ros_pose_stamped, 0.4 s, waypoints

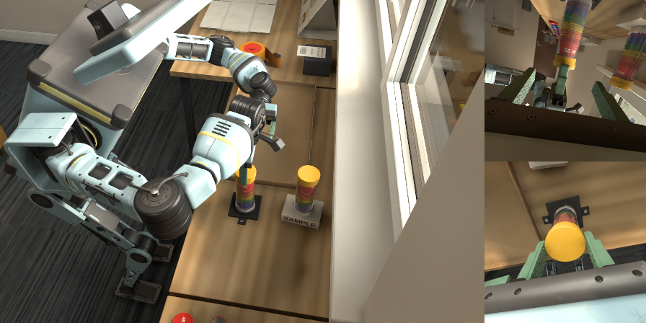R 493 -106 163, -1 1 -100, 0 -100 -1, 58. L 491 25 162, 0 -98 -18, 100 0 0, 90. Base. Camera 614 -846 1002, -12 67 -73, 98 17 0
right_pose: {position: {x: 0.4927, y: -0.1059, z: 0.1628}, orientation: {x: -1.000, y: -0.002, z: 0.005, w: 0.003}}
right_gripper: {position: 0.0583}
left_pose: {position: {x: 0.4914, y: 0.0247, z: 0.1624}, orientation: {x: 0.542, y: 0.542, z: -0.456, w: 0.452}}
left_gripper: {position: 0.0903}
base: {forward: 0.0000, left: 0.0000, turn_left: 0.000}

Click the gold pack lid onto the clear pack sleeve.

right_pose: {position: {x: 0.4925, y: -0.1059, z: 0.1582}, orientation: {x: -1.000, y: -0.002, z: 0.004, w: 0.003}}
right_gripper: {position: 0.0483}
left_pose: {position: {x: 0.4913, y: 0.0246, z: 0.1625}, orientation: {x: 0.542, y: 0.542, z: -0.456, w: 0.452}}
base: {forward: 0.0000, left: 0.0001, turn_left: 0.000}
